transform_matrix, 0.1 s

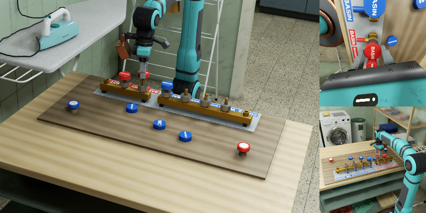R 587 66 139, 0 0 -100, 91 41 0, 46. Base. Camera 2171 1005 1004, -77 -42 -48, -50 86 6
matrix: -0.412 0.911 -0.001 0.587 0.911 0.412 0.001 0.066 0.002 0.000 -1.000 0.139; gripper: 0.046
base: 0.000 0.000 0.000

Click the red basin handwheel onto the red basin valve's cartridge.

matrix: -0.413 0.911 -0.001 0.588 0.911 0.413 0.001 0.066 0.001 0.000 -1.000 0.125; gripper: 0.036
